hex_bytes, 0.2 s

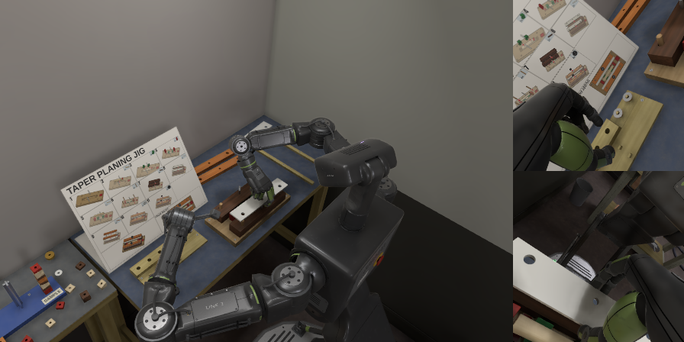R 94 1089 1015, 0 100 0, 75 0 -66, 48, tips 16 13 124, 24 77 126, 6 77 125, -10 43 56, -22 42 51. L -164 1066 818, 0 100 1, 33 1 -95, 17, tips 15 -25 124, 15 -68 125, 6 -44 75, -10 -40 66, -22 -39 60. Base. Camera 1204, 5 68 73, 100 -7 0

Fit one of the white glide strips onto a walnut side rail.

8037FF81B7DE8637E4A7A800800800800800800800800800800800800800800800800800800800800800D3C800800800800800800800800800800800800800800800800800800
